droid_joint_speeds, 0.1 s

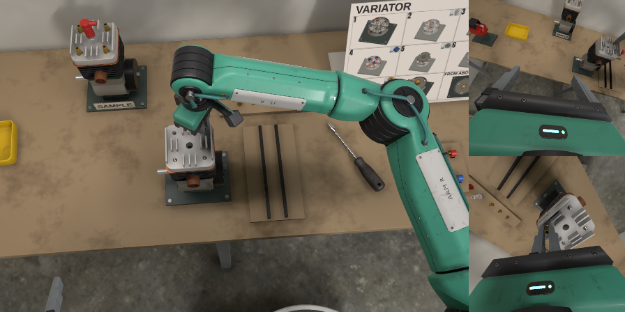R joints 98 18 -83 71 -86 102 -155, 687 -78 252, -1 0 -100, -47 88 0, 9. L joints 50 58 -6 124 -105 95 20, 546 352 363, 72 -29 -64, -38 -93 -1, 110. Torso joints 558. Base. Camera 305 87 1113, 31 -20 -93, -55 -83 -1

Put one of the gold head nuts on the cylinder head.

[0.01, 0.01, -0.02, -0.01, 0.03, -0.02, 2.17, 1.00, 0.01, -0.01, -0.01, 0.00, -0.01, 0.00, 0.00, 0.00, 0.000, 0.000, 0.000, 0.00]
